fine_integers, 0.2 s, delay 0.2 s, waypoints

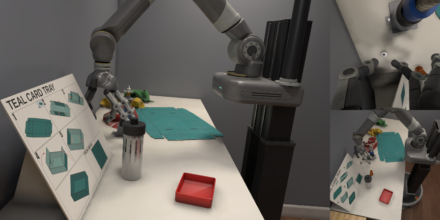R 613 110 99, 0 0 -100, -95 31 0, 34, tips 0 -30 176, 30 120 160, 0 27 178, -30 122 159. Camera 456 1182 405, -7 -97 -24, -100 6 8
61261,10952,9852,-18399,25381,18,3441,0,-3023,17564,3034,12020,16027,0,2748,17793,-3034,12193,15940

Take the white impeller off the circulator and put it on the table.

58638,7962,17964,-15690,27214,1,2566,0,-2603,17463,3034,12279,15836,0,2126,17643,-3034,12274,15852
